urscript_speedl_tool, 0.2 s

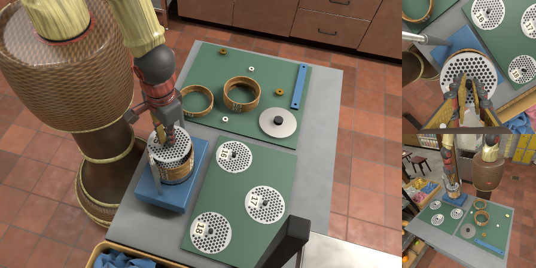R -89 741 464, 1 100 0, 63 -1 -78, 11. Base. Camera 959, 0 84 54, 100 0 0

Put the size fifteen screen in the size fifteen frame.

speedl(in_tool([0.000, -0.002, 0.019, 0.00, 0.00, 0.00]), a=5)
rq_move(255)
set_base([0.000, 0.000, 0.00])
